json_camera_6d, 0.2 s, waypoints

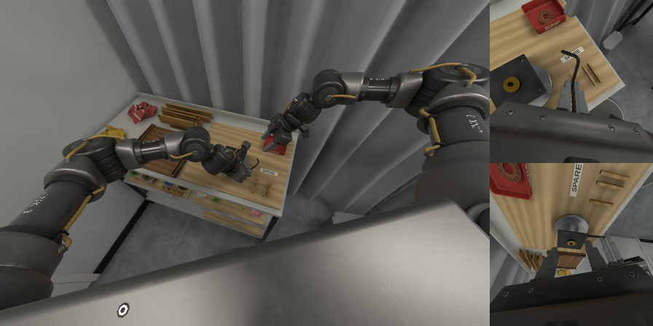R 82 -80 662, -49 42 76, 6 89 -45, 50. L 15 31 673, 47 20 86, 47 77 -43, 4. Head -13 56. Camera 716, 0 -56 -83
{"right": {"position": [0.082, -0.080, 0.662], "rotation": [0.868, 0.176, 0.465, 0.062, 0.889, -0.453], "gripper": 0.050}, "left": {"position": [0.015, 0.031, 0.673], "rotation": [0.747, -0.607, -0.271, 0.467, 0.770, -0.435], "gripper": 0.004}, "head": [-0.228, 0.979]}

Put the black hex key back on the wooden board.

{"right": {"position": [0.082, -0.080, 0.662], "rotation": [0.868, 0.179, 0.463, 0.061, 0.887, -0.457], "gripper": 0.050}, "left": {"position": [0.045, 0.059, 0.672], "rotation": [0.973, -0.060, -0.224, 0.022, 0.986, -0.168], "gripper": 0.000}, "head": [-0.226, 0.978]}
